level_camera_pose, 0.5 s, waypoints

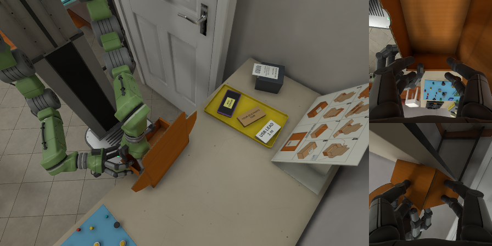R -243 733 262, 95 29 13, -24 39 89, 66, tips 20 -47 146, 18 35 146, -18 30 146, -18 -35 146. L -200 684 234, -17 96 -22, 79 0 -62, 64, tips 19 40 147, 18 -40 146, -18 -40 147, -18 40 146. Base. Camera 1578, -4 87 50, 100 4 0
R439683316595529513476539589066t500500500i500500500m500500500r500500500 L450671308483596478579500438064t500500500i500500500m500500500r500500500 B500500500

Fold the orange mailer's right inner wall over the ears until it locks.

R439685316595529514475536590073t500496500i500504500m500505500r500495500 L449677309483596478581500441065
